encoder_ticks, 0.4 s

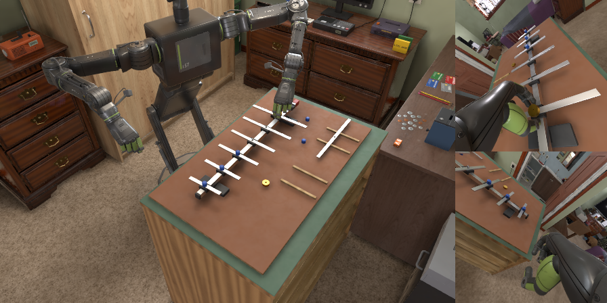R joints 88 107 -85 124 90 -55 3, 350 -420 1013, 0 0 -100, 97 26 0, 15, tips 18 26 107, 17 68 107, 6 43 74, -10 40 66, -21 39 60. L joints 112 65 -128 116 99 -34 -14, 429 215 944, 1 2 -100, -55 84 1, 32, tips 15 -24 124, 23 -71 126, 6 -70 126, -10 -40 66, -21 -39 59. Torso joints 435. Base. Camera 1346 -650 1926, -60 39 -70, 56 83 -3
3049,3261,1080,3459,3075,1418,2083,15,18,26,107,17,68,107,6,43,74,-10,40,66,-21,39,60,3327,2786,591,3369,3175,1659,1885,32,15,-24,124,23,-71,126,6,-70,126,-10,-40,66,-21,-39,59,435,0,0,2048

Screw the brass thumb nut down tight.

3050,3261,1083,3459,3078,1414,2083,15,17,25,107,17,68,107,6,43,74,-10,40,65,-21,39,60,3231,2814,712,3487,2734,1532,2541,32,15,-24,124,23,-70,126,6,-70,125,-10,-40,66,-21,-39,59,434,0,0,2048
